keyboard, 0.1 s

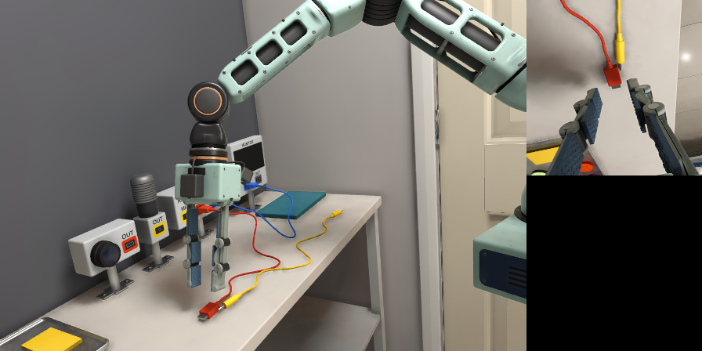R -132 294 599, -14 96 -25, 88 0 -48, 37. Camera 360, -3 23 97, 99 13 0

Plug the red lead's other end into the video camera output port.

> a1 f4 s2 x10
